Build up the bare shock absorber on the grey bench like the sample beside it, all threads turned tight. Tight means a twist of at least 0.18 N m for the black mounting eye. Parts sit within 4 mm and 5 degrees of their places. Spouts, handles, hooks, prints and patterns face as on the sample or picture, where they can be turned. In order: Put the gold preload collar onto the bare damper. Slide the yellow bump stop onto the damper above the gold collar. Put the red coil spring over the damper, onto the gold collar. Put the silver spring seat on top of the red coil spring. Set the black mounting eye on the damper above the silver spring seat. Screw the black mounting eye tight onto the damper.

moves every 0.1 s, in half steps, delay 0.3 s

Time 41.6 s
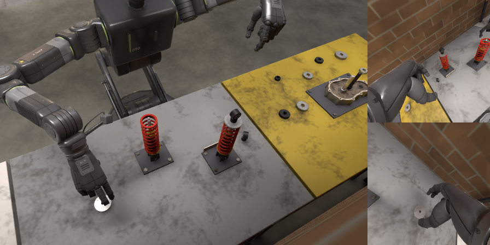C554 R446681320500600500552500415072t515503625i524590626m506590625r490541566l478539559e371644388 L557620415475597494475500597033t515486625i515421625m506456574r490460566l478461559e581616506

R497508498
hold
hold
hold
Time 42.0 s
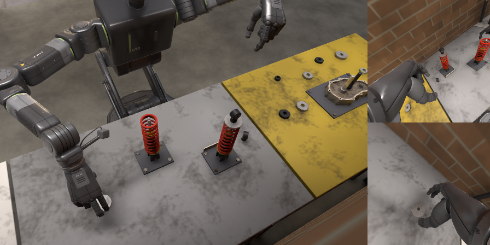C554 R442689316500600500549500413072t515503625i524590626m506590625r490541566l478539559e370647388 L557620415475597494475500597033t515486625i515421625m506456574r490460566l478461559e580616506

hold
R502496504
R504496505
hold
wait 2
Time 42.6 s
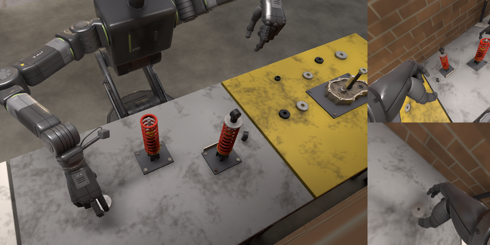C554 R442689317500600500549500413072t515503625i524590626m506590625r490541566l478539559e370647388 L557620415475597494475500597033t515486625i515421625m506456574r490460566l478461559e580616506

R499504502
R501512503
R499524504
R501532503502498501500e500506500
R499538502e500506500
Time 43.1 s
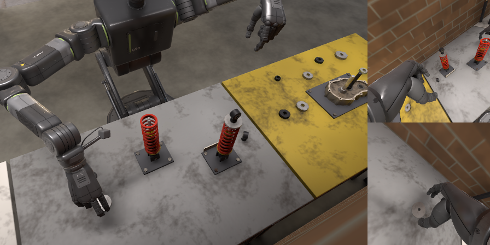C554 R443690317500600500549500413072t515503625i524590626m506590625r490541566l478539559e370647388 L557620415475597494475500597033t515486625i515421625m506456574r490460566l478461559e580616506

R499538502t500502500i500499500m500497500e500510500
R499534502t500504500i500497500m500495500e500510500
R501526503
R501516503t500504500i500497500m500495500
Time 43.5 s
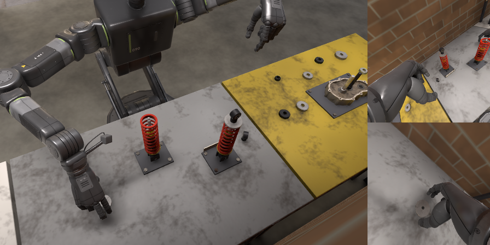C554 R443697317500600501550501413072t515503625i524590626m506590625r490541566l478539559e370649388 L557620415475597494475500597033t515486625i515421625m506456574r490460566l478461559e581616506

R502508501t500504500i500497500m500495500
Rt500504500i500497500m500495500
Rt499504500i500497500m501495500
Rt499504500i500497500m501495500
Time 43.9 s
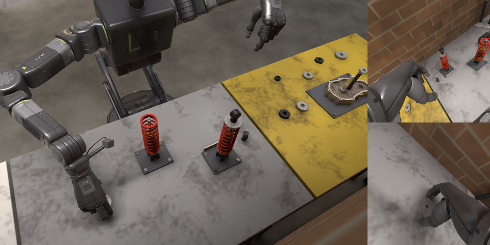C554 R443702317500600501550501413062t516508625i524587626m506584625r490541566l478539559e370650388 L557620415475597494475500597033t515486625i515421625m506456574r490460566l478461559e580616506

Rt500504500i500496500m500495500
Rt500504500i500496500m500498500
Rt500499500i500496500m500500499
Ri500495500
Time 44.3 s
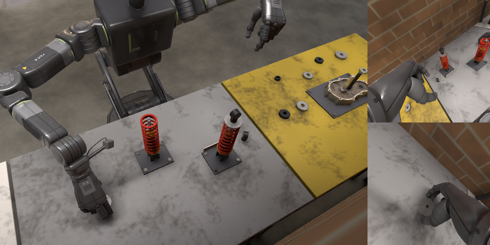C554 R443703317500600501550501413053t515512625i524583626m507578625r490541566l478539559e370651388 L557620415475597494475500597033t515486625i515421625m506456574r490460566l478461559e580616506

Ri500494500
Ri500494500
Rt500504499i499497499m500499500
Rt501512499i499496499m500496500r500500498l500500498
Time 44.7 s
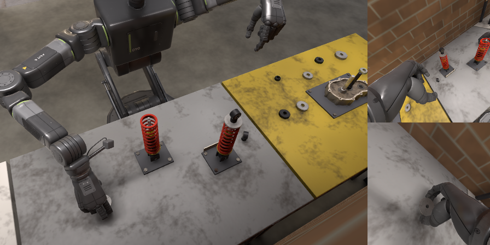C554 R443703317500600501550501413051t515511625i524577626m507578625r490541566l478539559e370651388 L557620415475597494475500597033t515486625i515421625m506456574r490460566l478461559e580616506

R499492504t501519498i499493499m500493499r500500497
R499482504t501518498i499491499l501500497
R504462505498498499500t501518497i499489498m500491498r500500497
R508442510498496499500i499488498r500500497l501501498
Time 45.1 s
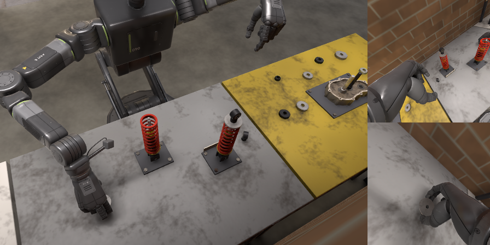C554 R443703317500600501550501413048t515513624i524576626m506577625r490541565l478540558e370651388 L557620415475597494475500597033t515486625i515421625m506456574r490460566l478461559e580616506

R512424515499494502500r500500497l500500498
R516412523499492502500r500500497l500500498
R524402528500492500500
R527400535500490500500t502519497i498490498r500501497l500501498
